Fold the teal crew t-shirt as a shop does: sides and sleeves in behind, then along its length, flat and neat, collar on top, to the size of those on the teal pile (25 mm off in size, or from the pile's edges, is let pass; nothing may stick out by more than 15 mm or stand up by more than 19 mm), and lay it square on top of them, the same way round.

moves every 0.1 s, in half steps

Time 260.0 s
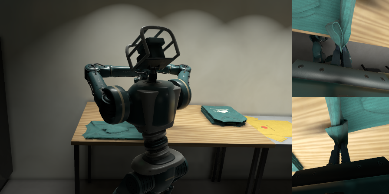C516 R504617664515599502402515490007e571568663 L509616608514599501598486510005e430564583

R526500501 L527500502 B507511500
R522500502 L524500501 B507510500
R522500502 L522500502 B507509500
R522500502 L522500502 B506509499
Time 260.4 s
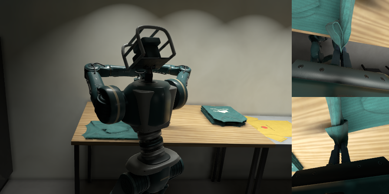C516 R504617664515599502402515490007e571569661 L509616608515599501598485510005e430564585

R520500501 L520500501 B506509499
R517500500 L517498500 B505508500
R516500502 L517498500 B505507500
R516500502 L518500502 B504506500
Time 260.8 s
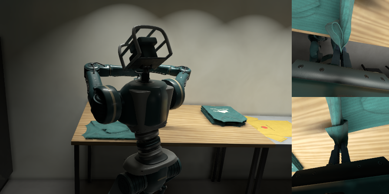C516 R504617664515599502402515490007e570570660 L509616608515599501598485510005e429563586

R515500501 L514500503 B504506500
R513500501 L511500502 B503505500
R509500501 L511500500 B503505500
R509500501 L509500501 B503504500
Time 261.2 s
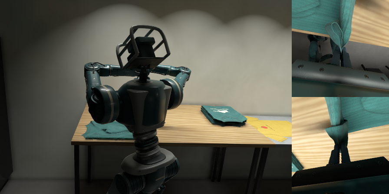C516 R504617664515599502402515490007e570571659 L509616608515599501598485510005e429563586

R507500502 L506500500 B502503500
R504500500 L504500500 B501502500
R504500500 L504500500 B501501500
hold
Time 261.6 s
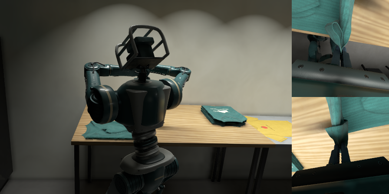C516 R504617664515599502402515490007e570572658 L509616608515599502598485510005e429563586

hold
R500500500
hold
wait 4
B501502500
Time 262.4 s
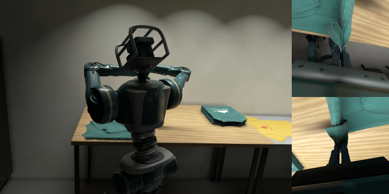C516 R504617664515599502402515490007e570572658 L509616608515599501598485510005e429563586

B505507500
B510515500
B515523500
B518529500
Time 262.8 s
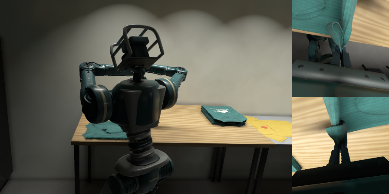C516 R496617663515599501402515490007e564572658 L500616607514599501598486510005e423563586

B520531500
B520530500
B518527501
B514522501
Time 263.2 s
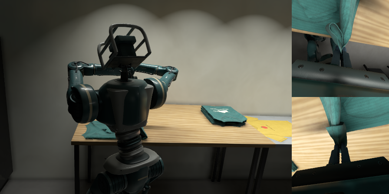C516 R480617662515599502402516490007e548572656 L485616606515599501598485510005e407563584

B509515500
hold
hold
hold
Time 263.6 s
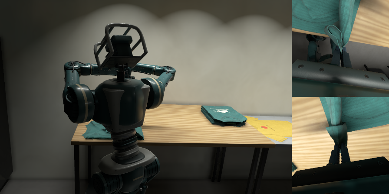C516 R478617661515599502402515490007e544572656 L483616605515599501598485510005e403563584

B501501500
hold
hold
hold
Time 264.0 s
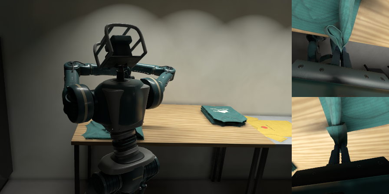C516 R477617661515599502402515490007e544572656 L482616605515599502598485510005e403563584

hold
hold
hold
hold
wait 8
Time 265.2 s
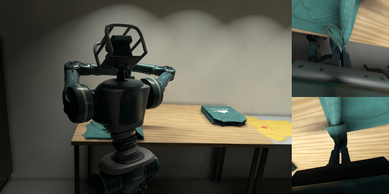C516 R477617661515599502402515490007e544572656 L482616605515599501598485510005e403563584

R489500498500500496500 L489500500500500496500
R478502498501500491500 L480502497501500491500
R471504496502500489500 L471504496501500487500
R469506497501500487500 L471506496501500485500
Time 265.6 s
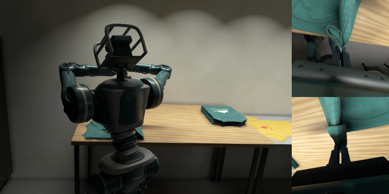C516 R473618661521598502403522490007e537570657 L478616605521598502597479510005e396565582

R466508496501500487500e443478509 L469508497501500485500
R464510495501500485500e438468505 L466510496502500484500
R462510496502500484500e434464500 L462512496502500484500
R462514496502498484500e428468498 L462514496502500482500
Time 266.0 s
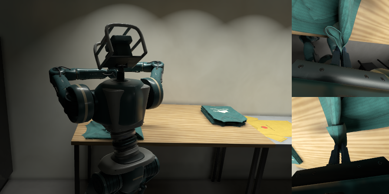C516 R465620660533594503406533490007e524564659 L470619604532595503594467510005e384571578

R460520496502498484500e426482499 L461518498502500482500
R457526495502500484500e423496500 L458526497502500482500
R457534495502500482500e423508500 L457534495502500482500
R457540495502500482500e422514498 L457540495502500482500
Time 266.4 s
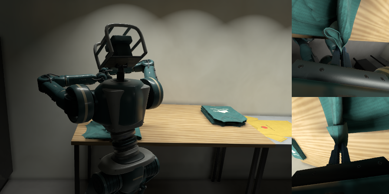C516 R456626659544590504411545490007e508562659 L462625603544589505589455509005e372581570

R458544497502500482500 L457544495502500482500
R459546494502500484500e418514487 L457546495502500482500
R459546494502500484500e419508480 L459546494502500484500
R462544496502500484500e423516479 L461544494502500484500
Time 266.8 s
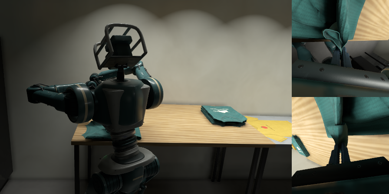C516 R447636658555583506417556491007e491566656 L453635602555583506583444508005e362593559

R462544496503500486500 L464544495501500487500
R464544497502500489500 L464544497501500487500
R466542496502500489500 L467544498502500489500
R468542495502500489500 L466544496502498489500
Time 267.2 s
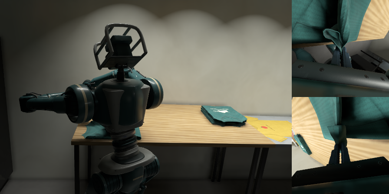C516 R440645657563577507423564492006e477573652 L446644601563578506577437508005e357603548

R468542495502500489500 L469542497502498489500
R471540496501500491500 L471540496500500489500
R473538498502498493500 L475538497501500491500
R476536499502498493500 L476536499502500493500
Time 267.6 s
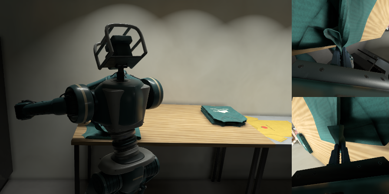C516 R434654656568573507428569492006e466582647 L440652600568573507572431508005e355610539

R478534498500500496500 L478534498500500496500
R478534498 L480532497
R480532499499500498500 L482530498499500498500
R483528500501500497500 L482530498501500497500
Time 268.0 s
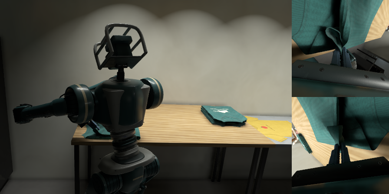C516 R430661656570571507429570492006e460590641 L436659600570571507571430507005e355614535

R485526499 L484528498501500497500
R487524499501498497500 L487524499
R489522498 L489520500499500498500
R490518497 L491518499
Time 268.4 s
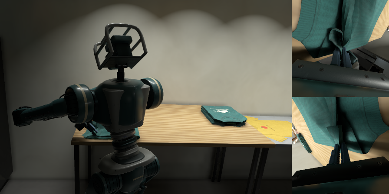C516 R427665655571570508431572492006e456596636 L433664599571570507570429507005e355616533

R496510500 L493512498
hold
hold
hold
R498500501
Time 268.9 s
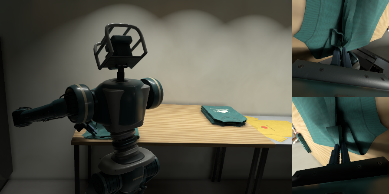C516 R427666655571570508430571492006e455597635 L432665599571570507570429507005e355617532

hold
R497502499 L496500500
R496502500499500503500 L491500499
R491502499500500504500 L487500499
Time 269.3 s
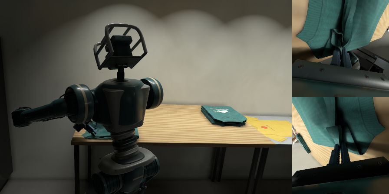C516 R426666655570571508430571492006e455598635 L431665599571570507570429507005e355617532

R491502499500500504500 L487502499
R491502499 L487502499
R494502500499500503500 L487502501
R496502500
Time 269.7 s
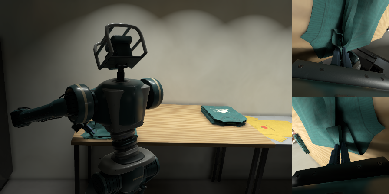C516 R424667655569572507428569492006e454598634 L428665599571570507570429507005e355617530

hold
hold
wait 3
R504498500500500500503 L504498499499500498510
R509496501500500500512 L506494500499500498514
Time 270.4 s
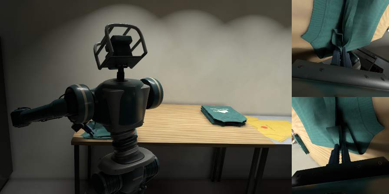C516 R425667655569572507428569492009e454598634 L429665599571570507570429507005e355617530

R509494501 L507494502
R504494500501500502510 L505494502502500499513
R503492501 L503494501
R500492500 L499492498501500502500
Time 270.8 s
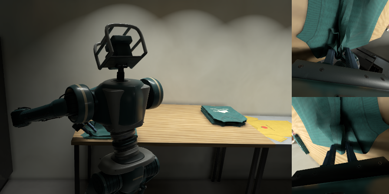C516 R426665655568573508428568492028e456595637 L430664599572569507569428507028e355616530

R491494499498500505500 L491494499500500504500
R478494498498500511503 L480494497499500509503
R467496498499500515500 L469494497498500511500
R462496496498500518500 L462494496498500511500
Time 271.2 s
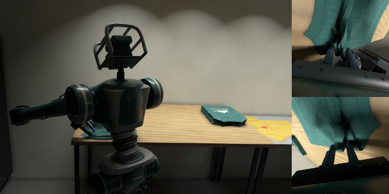C516 R422664655563577507423563492031e456594637 L426663599567574507573432507031e353614530

R464496495498500516500 L464494497497500510500
R471494496498500516504 L473494498498500511504
R482492498498500518500 L485492499498500518500
R492490501498500522503 L491490499498500522503
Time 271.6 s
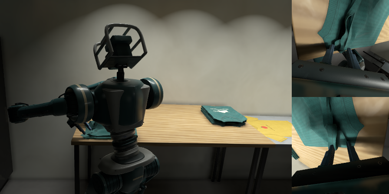C516 R416663654553585506416553491035e457591638 L420661598560580506579440508035e352610529

R496486501498500522500 L496488500497500525500
R497484499498500522503 L495486498498500527503
R497482497498500522500 L496484500498500527500e502464532
R497480497498500522503 L496482500498500527503e502462532
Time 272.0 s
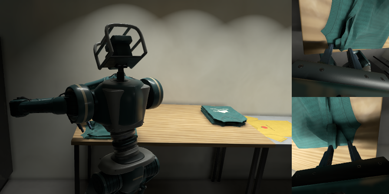C516 R415660654538592505408538490041e465584646 L419658598544590505589456510041e352603535

R496478500497500520500 L496478500498500527500
R496476500495500521503 L496476500497500525503
R498472501495500521500 L497474499497502525500
R500472500497500520503 L497472499498500527503
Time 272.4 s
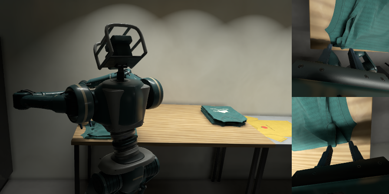C516 R414655654523597502403523489047e474579651 L418653598526596503596474510047e353596542

R500468500498500522500 L497470499498500527500
R500470500497500520500 L498470501497500525500
R500480500499500513500 L500482500497500514500
L500494500498500505500
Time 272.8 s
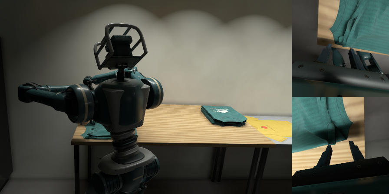C516 R414649654510600501401510489050e482575655 L418648598510599501599490510050e356589548

hold
hold
hold
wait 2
R501502502
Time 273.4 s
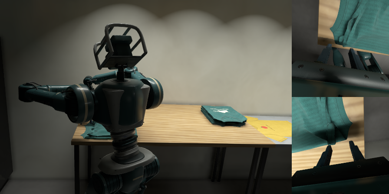C516 R414649654509600501401510489050e482575655 L417648598510600501599490510050e356589549

hold
hold
hold
R511500496500516500503 L510500505501516502503
R520500492501532502504 L520500512501532502504
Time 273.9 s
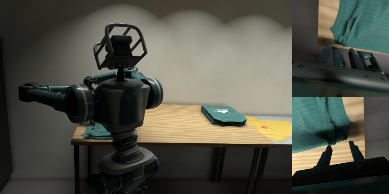C516 R415649654510600501401510493051e483575655 L418648598509600501599491506053e356589550

R527502492501540504500 L525502514501538504500
R527504492501540504500 L525504514501538504500
R527504492500538504500 L524506512501540504500
R527504492500538504504 L526506511501540502504
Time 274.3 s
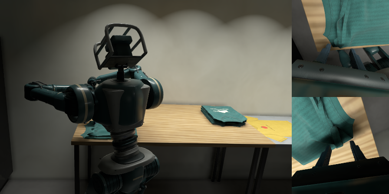C516 R420650652507600499403507522054e489574658 L423648601507600499597493478054e360589557

R527504492501538502500 L526508511501538502500
R528506494501538502500 L526508511501538504500
R528506495501538502500 L526508511501538504500
R530508495501538504504 L526508511501538504504
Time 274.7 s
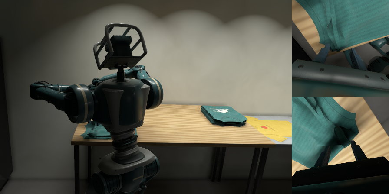C516 R426651651505600498413505548058e495573659 L429650604504600498587495451058e365590563

R529508493501538504500 L528510511501538502500
R530508495499538503500 L528510511503538501500
R533510496501536502500 L530512512503536503500
R535512497501534502500e531492503 L532514511503534503500
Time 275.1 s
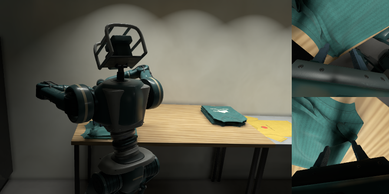C516 R433653650502600498429503570062e502573661 L435652606502600498571498429062e370591569

R537516496503534501500 L534518510503532501500
R538520498503534501500 L534520510503532501500
R532522498503532501500 L531522509503532501500
R526524501501530502500 L524522508503530501500
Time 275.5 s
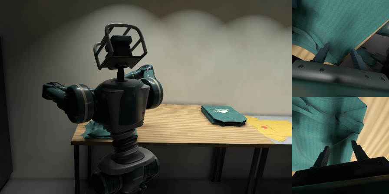C516 R440656649500600500448501586062e509572661 L442656608500600499552499414062e376593574

R515530501501520502500 L515528505503520501500
R511534500 L510532503500508500500
R506534500 L506532500
R503530501 L504528499
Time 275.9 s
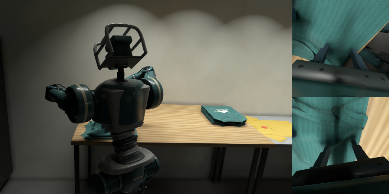C516 R443663649500600500456500590062e510575662 L444663609500600500544500410062e379596576

R496524501 L497522499
R491516499 L489518500
R484510498 L483512500
R478508498 L478508498
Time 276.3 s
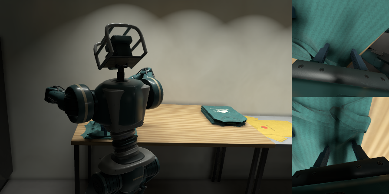C516 R441667649500600500456500590062e507577662 L442667609500600500544500410062e378598575

R475506497 L475504497
R473502498 L473502498
R471500496 L471500498
R466500496 L469500497
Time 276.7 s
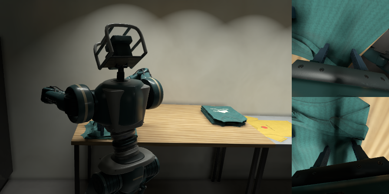C516 R436668648500600500456500590062e502578662 L437667608500600500544500410062e374598571

R464500497 L466500496
R463500497 L466500496
R464500497 L467500498e480486482
R464502495 L467502498e483488483
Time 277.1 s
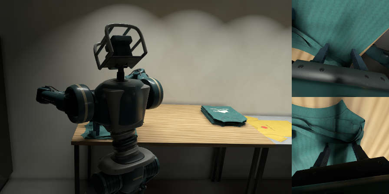C516 R428668648500600500456500590062e495580660 L430667607500600500544500410062e369596567

R464502497 L466502496e481496479
R464502497 L468502495
R464502497 L469502497
R464504497 L467502498
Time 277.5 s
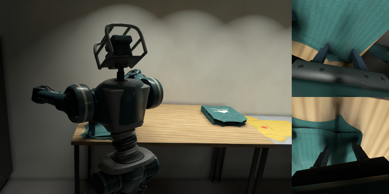C516 R421668647500600500456500590062e488581658 L423668607500600500544500410062e365596563

R466502496 L467502498
R466502496 L469502497
R469500497 L473500496
R471500496 L473500498
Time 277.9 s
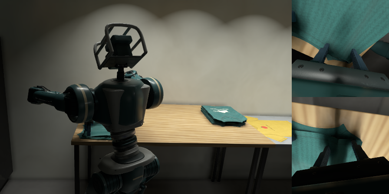C516 R414669646500600500456500590062e482583656 L417668606500600500544500410062e362595559

R473498498 L475500497
R478498498 L478498498
R482492498 L482490498
R484484498 L487482499
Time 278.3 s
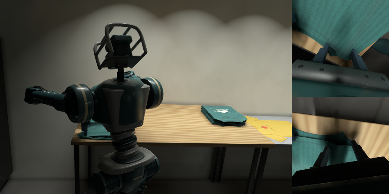C516 R409668646500600500456500590062e478584654 L412667606500600500544500410062e360594556

R487472499 L491472499
R491468499e496476495 L494468500
R496478500e497484497 L496478500
Re499492498
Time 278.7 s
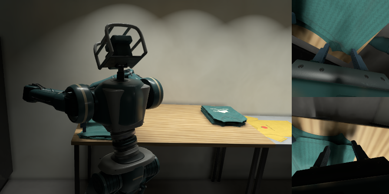C516 R406663645500600500456500590062e477580653 L411661605500600500544500410062e359591554

R500500500 L500500500
hold
hold
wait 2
L502500499
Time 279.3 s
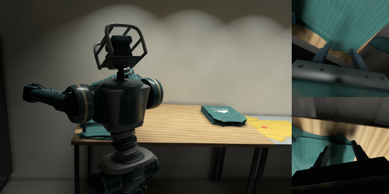C516 R406663645500600500456500590062e477580653 L410661605500600500544500410062e359591554

hold
hold
hold
R526500505 L519500504
